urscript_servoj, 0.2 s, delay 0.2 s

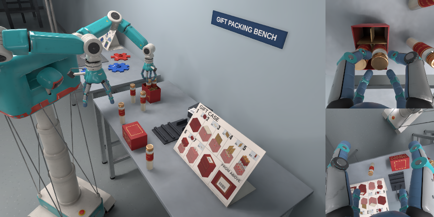R joints 124 31 -104 76 -49 79 148, 469 -36 416, 0 0 -100, 0 100 0, 126, tips 0 -73 123, 72 0 123, 0 72 123, -72 0 123. L joints 41 106 -76 94 -73 55 -81, 300 635 166, 0 0 -100, 26 -97 0, 45, tips 0 29 124, 28 0 123, 0 -29 124, -29 0 124. Torso joints 605. Base. Camera 1082 -638 916, -38 74 -56, 88 48 4
servoj([2.1582, 0.5422, -1.8067, 1.3189, -0.8467, 1.3848, 2.5909]) # right
rq_move(0) # right
set_thumb([0.000, -0.073, 0.123]) # right
set_index([0.072, 0.000, 0.123]) # right
set_middle([0.000, 0.072, 0.123]) # right
set_ring([-0.072, 0.000, 0.123]) # right
servoj([0.7104, 1.8489, -1.3183, 1.6454, -1.2751, 0.9648, -1.4071]) # left
rq_move(164) # left
set_thumb([0.000, 0.029, 0.124]) # left
set_index([0.028, 0.000, 0.123]) # left
set_middle([0.000, -0.029, 0.124]) # left
set_ring([-0.029, 0.000, 0.124]) # left
set_torso([0.605])
set_base([0.000, 0.000, 0.0000])

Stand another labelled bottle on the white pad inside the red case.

servoj([2.1586, 0.5433, -1.8067, 1.3204, -0.8468, 1.3843, 2.5913]) # right
servoj([0.7447, 1.9487, -1.2700, 1.7308, -1.2480, 1.0429, -1.3913]) # left
rq_move(151) # left
set_thumb([0.000, 0.032, 0.124]) # left
set_index([0.032, 0.000, 0.123]) # left
set_middle([0.000, -0.032, 0.124]) # left
set_ring([-0.032, 0.000, 0.124]) # left
set_base([0.000, 0.000, 0.0004])
